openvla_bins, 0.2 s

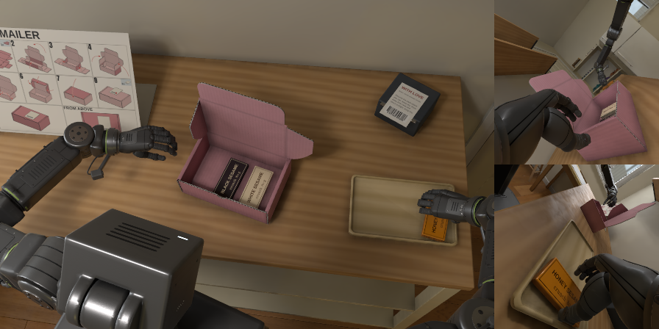R 451 116 1149, 16 17 97, -94 -27 20, 59, tips 12 4 105, 18 75 106, 3 75 105, -11 76 102, -23 77 91. L -194 -25 1183, 68 31 66, -73 35 59, 30, tips 13 -18 105, 18 -60 106, 3 -61 105, -11 -61 102, -23 -63 92. Base. Camera 1140, -6 -45 -89

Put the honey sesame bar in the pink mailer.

126 128 130 128 128 128 186 128 128 128 128 128 128 128 128 128 128 128 128 128 128 128 128 128 128 128 128 128 96 128 128 128 128 128 128 128 128 128 128 128 128 128 128 128 128 128 128
